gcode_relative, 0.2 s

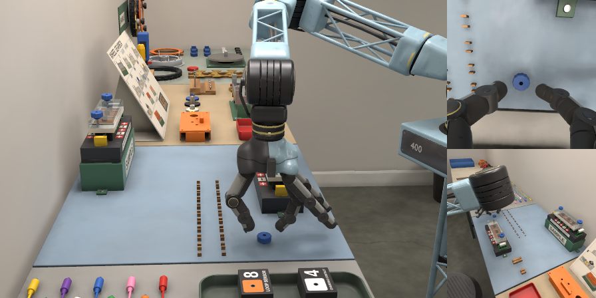R 588 3 47, 0 0 -100, -94 35 0, 39, tips 0 -32 175, 30 125 157, 0 30 178, -30 122 159. Camera 1044 862 558, -37 -86 -35, -92 39 0

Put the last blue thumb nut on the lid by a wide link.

G91 G1 X0.1 Y-0.1 Z-8.7 A0.0 B0.0 C0.0 S39.3
